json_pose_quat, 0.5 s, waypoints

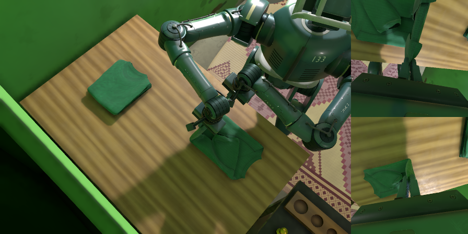R 449 -189 205, -5 -15 -99, -26 -95 16, 6. L 291 -149 204, -5 -15 -99, -27 -95 16, 6. Base. Camera 916 -81 1304, -37 -18 -91, -48 87 3
{"right": {"position": [0.449, -0.189, 0.205], "rotation": [0.079, 0.988, -0.131, -0.013], "gripper": 0.006}, "left": {"position": [0.291, -0.149, 0.204], "rotation": [0.078, 0.987, -0.136, -0.014], "gripper": 0.006}, "base": [0.000, 0.000, 0.000]}

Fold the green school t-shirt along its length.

{"right": {"position": [0.454, -0.163, 0.179], "rotation": [0.105, 0.986, -0.131, -0.015], "gripper": 0.007}, "left": {"position": [0.297, -0.123, 0.179], "rotation": [0.101, 0.985, -0.136, -0.018], "gripper": 0.007}}
